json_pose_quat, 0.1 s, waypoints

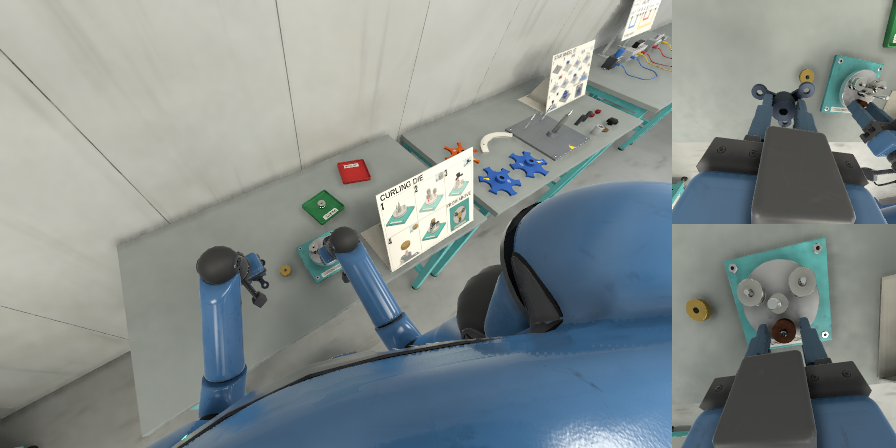R 460 -158 67, 34 5 -94, 15 -99 0, 44. L 439 77 164, 29 -11 -95, 11 -98 15, 32. Base. Camera 96 -27 820, 52 -22 -83, -39 -92 0
{"right": {"position": [0.460, -0.158, 0.067], "rotation": [0.013, -0.981, -0.074, -0.176], "gripper": 0.044}, "left": {"position": [0.439, 0.077, 0.164], "rotation": [0.067, 0.985, 0.068, 0.142], "gripper": 0.032}, "base": [0.000, 0.000, 0.000]}

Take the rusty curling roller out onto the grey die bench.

{"right": {"position": [0.461, -0.158, 0.065]}, "left": {"position": [0.440, 0.076, 0.164], "rotation": [0.068, 0.986, 0.063, 0.142], "gripper": 0.000}}
